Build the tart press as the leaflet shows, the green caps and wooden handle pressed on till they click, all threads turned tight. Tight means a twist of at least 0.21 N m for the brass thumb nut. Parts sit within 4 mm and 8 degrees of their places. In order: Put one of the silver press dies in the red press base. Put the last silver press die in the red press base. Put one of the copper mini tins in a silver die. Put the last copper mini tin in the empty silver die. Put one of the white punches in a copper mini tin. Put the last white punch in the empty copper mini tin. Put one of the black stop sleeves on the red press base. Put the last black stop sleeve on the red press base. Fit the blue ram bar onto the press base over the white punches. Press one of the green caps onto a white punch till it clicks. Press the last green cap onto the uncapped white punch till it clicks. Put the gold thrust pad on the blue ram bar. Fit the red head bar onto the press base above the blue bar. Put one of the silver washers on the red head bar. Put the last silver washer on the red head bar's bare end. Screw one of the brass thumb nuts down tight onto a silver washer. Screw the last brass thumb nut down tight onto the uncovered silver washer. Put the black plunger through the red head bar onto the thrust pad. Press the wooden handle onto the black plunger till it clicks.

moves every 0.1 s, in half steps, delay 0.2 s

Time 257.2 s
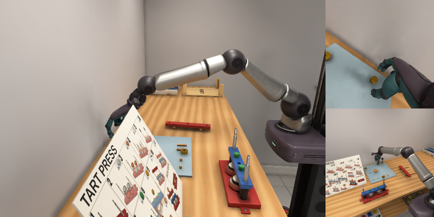C519 R460609485500600500400500509063t515508625i524586626m507585626r490540566l478539560e573536498

R502530504t500511499i500488499m500487499
R503520503t500510499i500486499m500487499
Rt500510500i500487500m500494500
Rt500509500i500495500m500495500
Rt500502500i500496500m500497500
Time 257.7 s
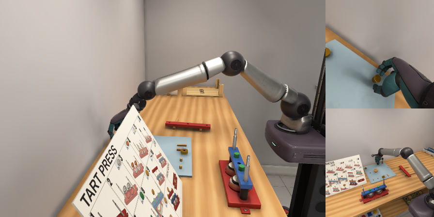C519 R460615485500600500400500509026t515525624i524567625m507565625r490540566l478539560e572538498

Rt501501499i499497499m500498499
R501500502t501507498i499493498m499495498r500500498l500500498
R503490501t501511497r500500497l501500497
R504470500r500500497
R515448494t501511497i499493498m500495498r500500497l501501497
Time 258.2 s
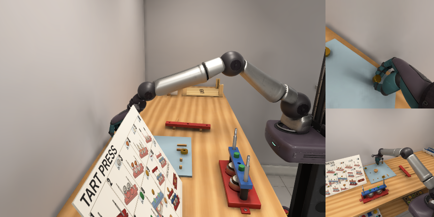C519 R460615485500600500400500509020t515528624i524563625m506562625r490540565l478539559e572538498

R532430483r500500497e530454501
R558428468t501512497m500494498r500500497l500500498e549434493
R585440450t502513497i498492498r500500497l500500498
R608454437t501511497i498493498m500495498l500500498
R620468429r500501497l500501498
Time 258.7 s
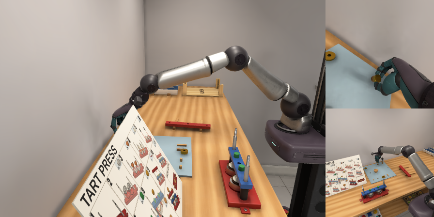C519 R465605482500600500400500509018t515529624i524562625m506562625r490540560l479540555e579528497

R624476428t501512497l500501498
R626482427
R627482429t501514496i499492498m500494498r500501499l500501499
R628482426t502515496i499491498l500501499
R628482426t501511497i499493498m500496498r500501499
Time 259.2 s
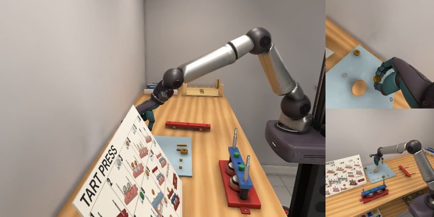C519 R487599468500600500400500509019t515529624i524562625m506562625r490541557l478541552e594514490

R628482426t501513497i498492498m500495498r499501499
R626482427t501512497i498493498r499502499
R626482427t501511497
R626482427t502513496i499492497
R628482426t501511497i499493498
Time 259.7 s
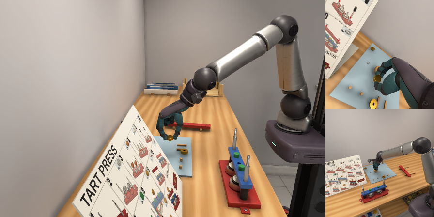C519 R512596453500600500400500509019t514529624i524562626m507562625r490542556l478542551e613505485

R628482426
R628482426t501512497i499493498
R626484427t502513496i499492497
R622486429t501511497i499493497
R614494434i498493498
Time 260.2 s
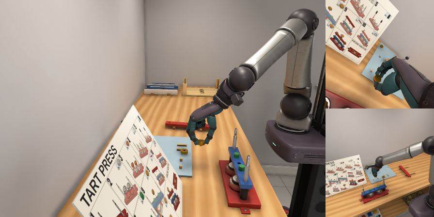C519 R541592436500600500400500509018t514529624i524562626m507562625r490543556l478542551e631499486

R598504443t502512497
R577514456t502511497
R553524470i499493498m499496499
R531526485t501511497
R515518494
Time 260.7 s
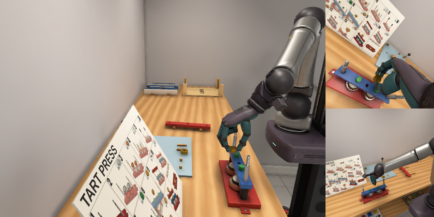C519 R561593423500600500400500509019t515529624i524562626m507562625r490543556l478542551e635499486

hold
hold
hold
hold
R501498502
hold
